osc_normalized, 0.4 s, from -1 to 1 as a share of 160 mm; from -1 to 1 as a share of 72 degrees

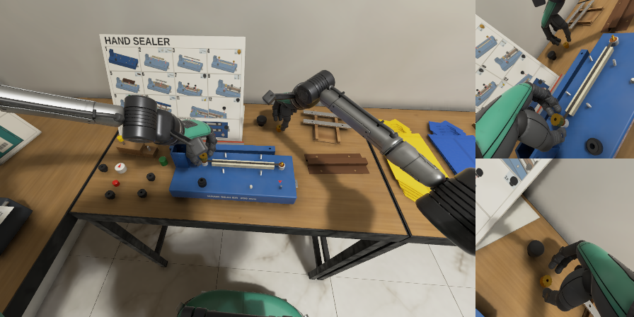R 667 -91 41, 1 0 -100, 96 26 1, 33, tips 15 23 124, 24 71 125, 6 71 125, -10 40 66, -21 39 59. L 476 129 79, -1 0 -100, -89 45 1, 26, tips 15 -26 124, 24 -67 125, 6 -68 125, -10 -40 66, -22 -38 59. Base. Head 4 43. Camera 151 7 495, 61 6 -79, 8 -100 -1

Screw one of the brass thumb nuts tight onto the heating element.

[0.000, 0.000, 0.000, 0.000, 0.000, 0.000, 0.31, 0.000, 0.000, 0.000, 0.000, 0.000, 0.000, 0.000, 0.000, 0.000, 0.000, 0.000, 0.000, 0.000, 0.000, 0.000, 0.006, -0.007, 0.002, -0.002, -0.003, 0.178, 0.68, -0.004, -0.039, 0.002, 0.000, 0.031, 0.000, 0.000, 0.040, 0.000, 0.000, 0.000, 0.000, 0.000, 0.000, 0.000, 0.000, 0.000, 0.000, 0.000, 0.000]
